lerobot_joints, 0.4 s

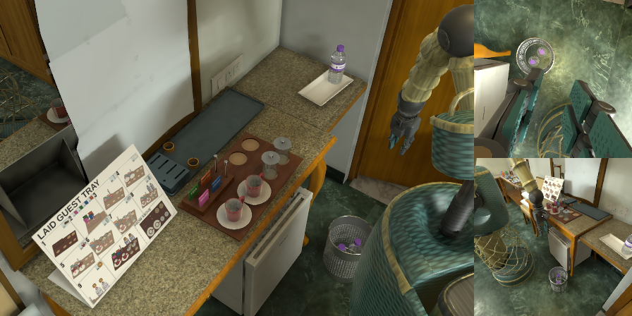R joints 152 -12 -9 129 20 -21 39, 579 -270 911, 7 -13 -99, -87 -50 0, 32. Torso joints 568. Base. Camera -419 646 2178, 64 -21 -74, -30 -95 0
{"j1.pos": 152.1, "j2.pos": -11.5, "j3.pos": -9.1, "j4.pos": 129.5, "j5.pos": 20.1, "j6.pos": -20.6, "j7.pos": 39.2, "grip.pos": 28, "t1.pos": 568.1, "forward.pos": 0.0, "left.pos": 0.0, "turn_left.pos": 0.0}

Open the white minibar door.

{"j1.pos": 146.7, "j2.pos": -12.0, "j3.pos": -0.6, "j4.pos": 133.1, "j5.pos": 24.7, "j6.pos": -9.0, "j7.pos": 41.8, "grip.pos": 28, "t1.pos": 568.1, "forward.pos": 0.0, "left.pos": 0.0, "turn_left.pos": 0.0}
